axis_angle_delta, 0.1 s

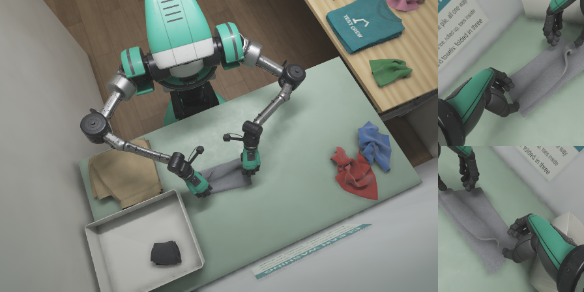R 599 -70 53, -8 8 -99, 91 42 -4, 36, tips 14 21 124, 21 72 125, 4 72 125, -13 73 122, -28 74 109. L 574 123 54, -5 -10 -99, -98 17 3, 36, tips 14 -21 124, 21 -73 125, 4 -72 125, -13 -73 122, -28 -75 109. Base. Camera 791 -33 1206, -28 6 -96, 29 96 -2

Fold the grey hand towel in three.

right position: -0.3 -0.1 1.5; rotation: 0.26 -0.83 0.49 2.0; gripper: 3.6; thumb: 0.0 0.0 0.0; index: 0.0 0.1 0.0; middle: 0.0 0.1 0.0; ring: 0.0 0.0 0.0; little: 0.0 0.0 0.0
left position: -0.3 0.0 1.5; rotation: -0.14 -0.89 -0.43 1.9; gripper: 3.6; thumb: 0.0 0.1 0.0; index: 0.0 0.0 0.0; middle: 0.0 -0.1 0.0; ring: 0.0 0.0 0.0; little: 0.0 0.0 0.0
base: 0.0 0.0 0.0
